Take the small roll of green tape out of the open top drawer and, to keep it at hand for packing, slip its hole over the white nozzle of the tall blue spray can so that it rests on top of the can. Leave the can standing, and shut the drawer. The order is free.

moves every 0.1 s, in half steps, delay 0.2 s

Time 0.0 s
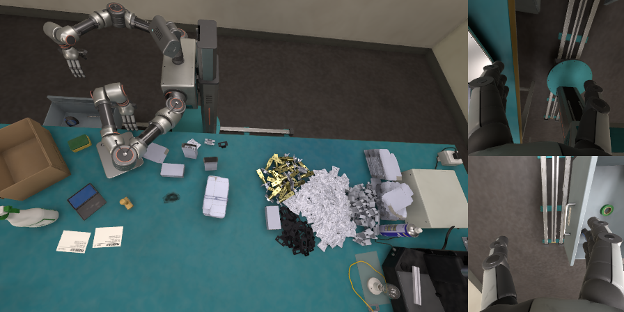C569 R285768492500600500506500400126t500425645i523574647m500574647r477574647e345723552 L379768404500600500494500600126t500576645i523426647m500426647r477426647e399723324

hold
R500496500 L500496500
R500486500e500486500 L500486500e500486500
R500472500e500472500 L500474500e500472500
R500460500e500462500 L500462500e500462500
R500452500e500456498 L500452500e500458500
R500452500e500456498 L500452500e500456500
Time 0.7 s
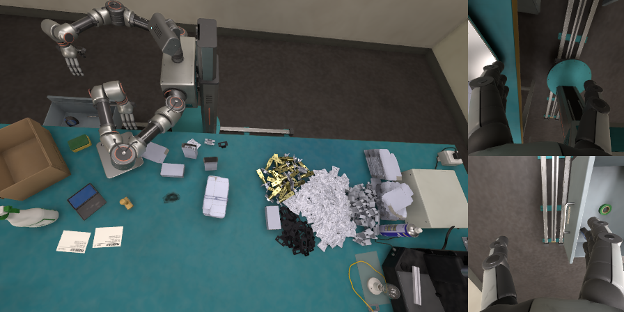C569 R285761492500600500506500400126t500425645i523574647m500574647r477574647e345717552 L379761404500600500494500600126t500576645i523426647m500426647r477426647e399718324

R500456500e500458500 L500456500e500458500
R500460500e500458500 L500458500e500458500
R500460500e500458500 L500460500e500458500
R500456500e500458500 L500458500e500458500
R500458500e500458500 L500458500e500458500
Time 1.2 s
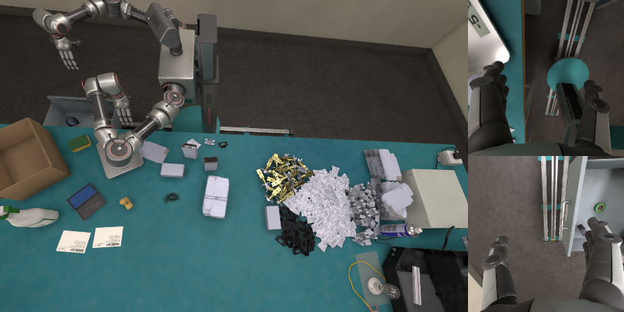C569 R285749492500600500506500400126t500425645i523574647m500574647r477574647e345705552 L379749404500600500494500600126t500576645i523426647m500426647r477426647e399706324

R500462500e500460500 L500460500e500460500
R500462500e500460500 L500460500e500460500
R500460500e500460500 L500462500e500460500
R500460500e500460500 L500462500e500460500
R500462500e500462500 L500462500e500462500
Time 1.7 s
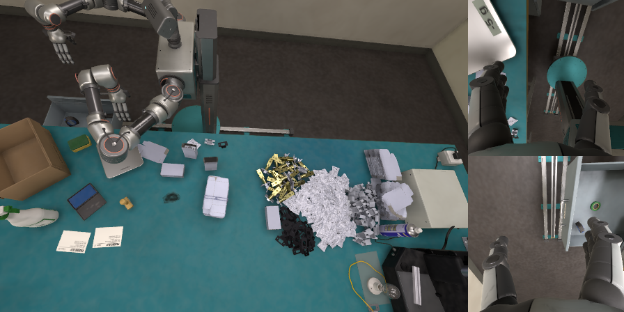C569 R285739492500600500506500400126t500425645i523574647m500574647r477574647e345694552 L379739404500600500494500600126t500576645i523426647m500426647r477426647e399695324

R500470500e500466502 L500470500e500466500
R500484500e500476502 L500484500e500476500
hold
hold
L500498500
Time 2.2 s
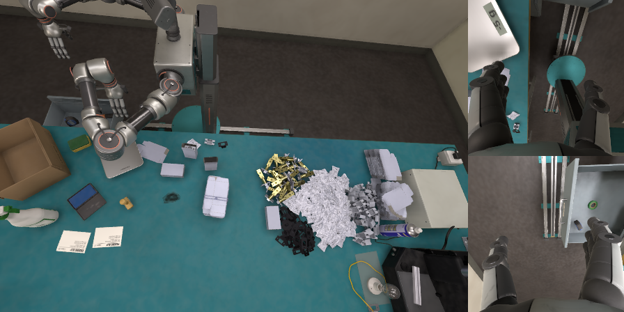C569 R285732492500600500506500400126t500425645i523574647m500574647r477574647e345686552 L379732404500600500494500600126t500576645i523426647m500426647r477426647e399687324

hold
hold
B504500503
B515499514
B530498529
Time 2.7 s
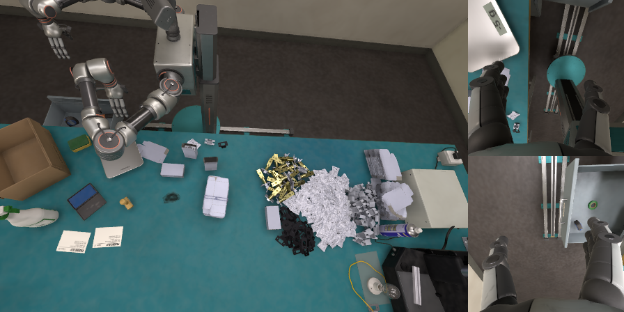C569 R285732491500600500506500400126t500425645i523574647m500574647r477574647e344686552 L379732404500600500494500600126t500576645i523426647m500426647r477426647e399687324

B542497539
B546496542
B539496536
B524496523
hold
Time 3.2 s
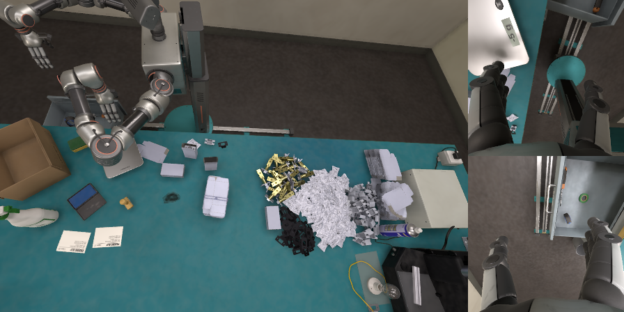C569 R261733466500600500520500402126t500425645i523574647m500574647r477574647e314686536 L366733393501600500480500598126t500576645i523426647m500426647r477426647e399687318

hold
hold
hold
hold
hold
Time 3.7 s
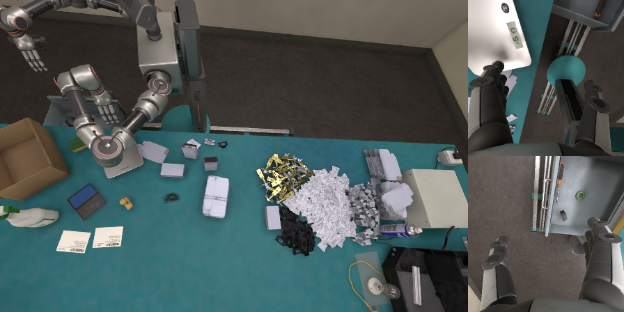C569 R261732466500600500521500402126t500425645i523574647m500574647r477574647e312686535 L367732393500600500480500598126t500576645i523426647m500426647r477426647e399687317

hold
hold
hold
hold
R507514511496502499500 L484506510498496502500
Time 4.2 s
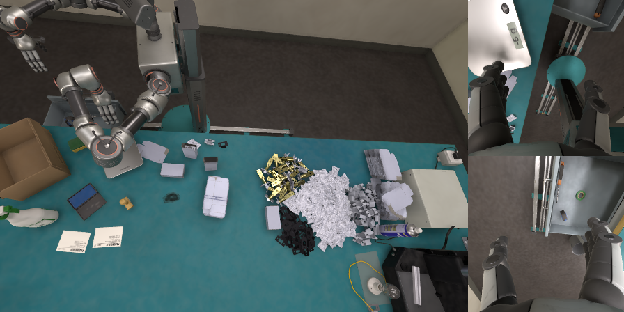C569 R261732466500600500521500402126t500425645i523574647m500574647r477574647e312686535 L367732393500600500480500598126t500576645i523426647m500426647r477426647e399687317

R515532522490504501500 L469512520497492506500
R523554538484506500500 L447520535495488509500
R530570547480506499500 L431526545492486513500
R535578551478508499500 L422532550490484515500
R539582554476508499500e525554607 L418536551492482515500
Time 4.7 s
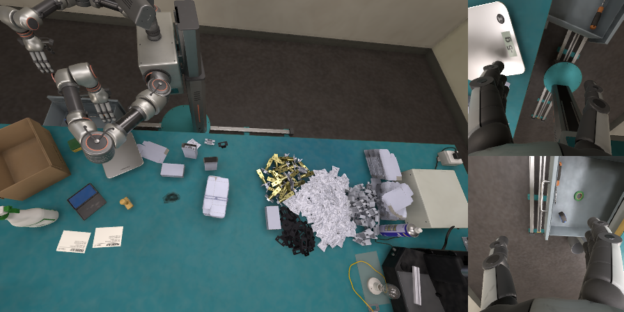C569 R266743473499599490517490402126t500425645i523574647m500574647r477574647e312694551 L356736400494600496471502596126t500576645i523426647m500426647r477426647e386685324

R540586556476508499500e535554608 L416538551492480515500e419488561
R541586554474508498500 L417542547492480517500
R539586552474508498500 L417546547492482517500
R540588548474508498500 L419550545490482515500
R540592542474510500500 L419556541490482515500
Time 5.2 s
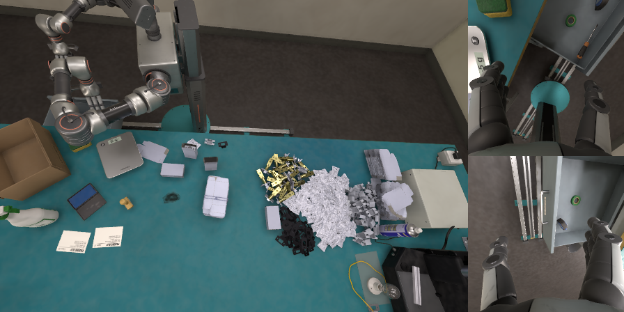C569 R277767487498594467509467406126t500425645i523574647m500574647r477574647e323710579 L334748413483597485454505589126t500576645i523426647m500426647r477426647e363684341

R543594538474510500500e559544569 L422560537492482517500
R544594533474508500500 L424564536493484517500
R545594527474508500500 L427568532492484515500
R545596523472510498500 L427570530492484513500
R544598520472510500500 L427574528492484513500
